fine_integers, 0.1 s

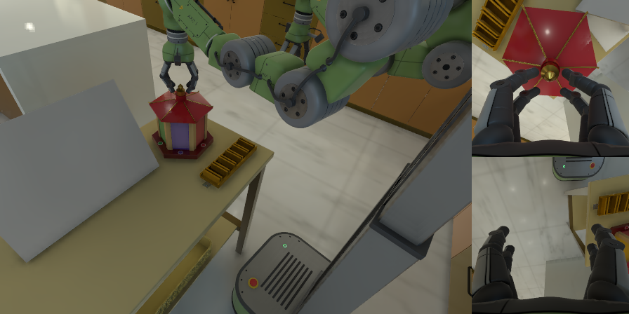R 434 -260 1064, 0 0 -100, 0 100 0, 126, tips 18 -74 147, 18 74 147, -18 74 147, -18 -74 147. L 614 114 1025, -1 0 -100, 67 75 -1, 35, tips 18 25 147, 18 -26 147, -18 -25 147, -18 25 146. Base. Camera -18 605 1480, 43 -58 -69, -74 -67 10
43367,-25964,106398,1,-31401,-9,12610,1842,-7385,14667,1842,7366,14673,-1842,7366,14673,-1842,-7366,14673,61446,11372,102479,-11161,-29307,89,3509,1831,2522,14678,1842,-2588,14694,-1842,-2543,14668,-1842,2546,14649,0,0,0

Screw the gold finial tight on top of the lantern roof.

43368,-25965,106395,-1,-31408,5,12610,1842,-7381,14669,1842,7362,14675,-1842,7362,14675,-1842,-7362,14675,61832,12070,102519,-3828,-31152,-26,3503,1831,2451,14678,1842,-2607,14692,-1842,-2564,14669,-1842,2517,14641,1,0,0
